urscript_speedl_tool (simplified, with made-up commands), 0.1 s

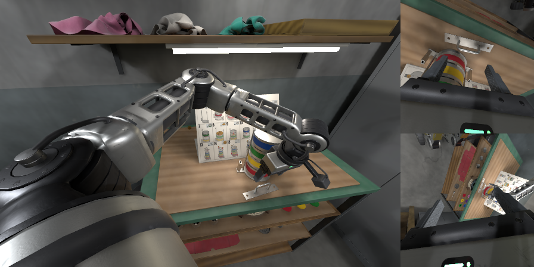R 309 85 -162, -26 85 46, -66 -50 55, 110. L 233 380 290, -6 97 23, -96 1 -29, 82. Base. Head 49 35. Camera 1352, 0 58 81, 100 0 0

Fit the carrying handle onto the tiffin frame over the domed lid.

right: speedl(in_tool([0.000, 0.000, 0.000, 0.00, 0.00, 0.00]), a=5)
right: rq_move(0)
left: speedl(in_tool([0.029, -0.010, 0.104, 0.00, 0.00, 0.00]), a=5)
left: rq_move(64)
set_base([0.000, 0.000, 0.00])
set_head([0.00, 0.00])
